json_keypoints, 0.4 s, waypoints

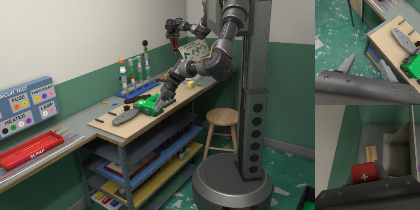R 292 -826 266, -20 -50 -84, -93 38 0, 42. L 480 289 187, 58 0 -81, 0 -100 0, 69. Base. Camera 455 1618 797, 1 -91 -41, -100 2 -8
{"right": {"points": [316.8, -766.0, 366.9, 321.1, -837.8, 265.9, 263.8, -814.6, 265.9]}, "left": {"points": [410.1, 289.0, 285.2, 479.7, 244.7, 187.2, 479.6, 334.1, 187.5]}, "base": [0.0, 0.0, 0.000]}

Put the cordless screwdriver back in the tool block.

{"right": {"points": [274.6, -837.1, 354.4, 270.6, -902.4, 250.5, 224.2, -879.4, 250.7]}, "left": {"points": [410.2, 289.4, 284.9, 479.7, 245.1, 187.0, 479.6, 334.5, 187.2]}}
